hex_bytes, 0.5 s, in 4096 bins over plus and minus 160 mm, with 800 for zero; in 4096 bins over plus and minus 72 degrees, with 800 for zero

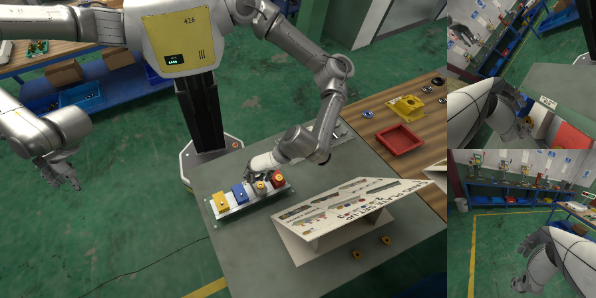R -500 543 257, -6 93 -37, -95 7 32, 51, tips 13 17 134, 26 84 135, 7 84 136, -11 43 71. L 70 745 348, 1 98 -19, 100 -2 -1, 35, tips 14 -25 134, 25 -77 135, 7 -76 135, -11 -44 71. Base. Camera 880, -7 84 54, 100 9 0

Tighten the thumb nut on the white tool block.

80280380380080080083780080080080080080080080080080080080076F8447FF858904A88A6F8057FE7FE8008087FD8007F67FD8108007FC800800800
